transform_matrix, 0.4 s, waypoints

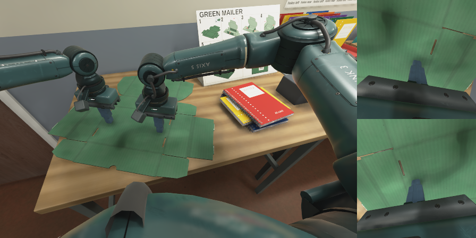R 436 -38 15, 0 1 -100, 41 91 1, 0. L 517 128 20, 0 0 -100, 41 91 0, 0. Base. Head -14 46. Camera 107 -20 397, 67 -17 -72, -24 -97 0
right matrix: -0.914 0.406 -0.003 0.436 0.406 0.914 0.010 -0.038 0.007 0.008 -1.000 0.015; gripper: 0.000
left matrix: -0.912 0.411 -0.004 0.517 0.411 0.912 -0.003 0.128 0.003 -0.004 -1.000 0.020; gripper: 0.000
base: 0.000 0.000 0.000
head: -0.245 0.806

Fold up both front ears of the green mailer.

right matrix: -0.914 0.407 -0.003 0.435 0.407 0.914 0.009 -0.039 0.007 0.006 -1.000 0.007
left matrix: -0.913 0.409 -0.002 0.516 0.409 0.913 -0.004 0.129 0.000 -0.004 -1.000 0.012
head: -0.243 0.803
